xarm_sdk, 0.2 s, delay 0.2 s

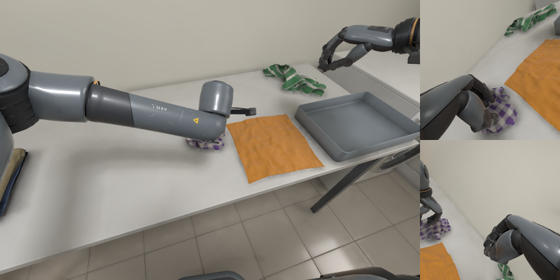R 569 -381 1106, 35 24 -91, 74 52 42, 0, tips 17 42 123, 24 54 124, 6 53 125, -13 52 121. L 567 -85 904, 1 1 -100, -100 7 -1, 22, tips 16 -28 123, 25 -66 124, 6 -66 124, -14 -66 121. Base. Head -7 49. Camera 128 -9 1345, 66 -8 -75, -12 -99 0
right.set_servo_cartesian([568.7, -380.9, 1106.0, 154.9, 0.4, 125.2])
right.set_gripper_position(0)
right.move_thumb(16.8, 41.8, 122.7)
right.move_index(24.1, 53.5, 124.4)
right.move_middle(5.6, 52.9, 124.5)
right.move_ring(-13.0, 51.7, 121.0)
left.set_servo_cartesian([566.9, -85.3, 904.0, -179.6, 0.6, -94.1])
left.set_gripper_position(193)
left.move_thumb(16.4, -27.7, 123.2)
left.move_index(25.3, -66.0, 124.3)
left.move_middle(5.6, -66.1, 124.4)
left.move_ring(-14.3, -66.3, 121.1)
base.move(0.0, 0.0, 0.0)
head.move(-6.8, 48.7)

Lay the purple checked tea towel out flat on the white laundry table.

right.set_servo_cartesian([568.6, -381.3, 1106.0, 154.9, 0.4, 125.2])
right.move_thumb(17.5, 43.0, 122.4)
right.move_index(24.0, 51.3, 123.6)
right.move_middle(5.6, 52.7, 124.4)
right.move_ring(-12.7, 51.7, 120.9)
left.set_servo_cartesian([569.0, -89.8, 902.8, -179.6, 0.7, -108.8])
left.set_gripper_position(227)
left.move_thumb(16.4, -25.1, 123.2)
left.move_index(25.3, -67.8, 124.3)
left.move_middle(5.6, -67.8, 124.4)
left.move_ring(-14.3, -68.0, 121.1)
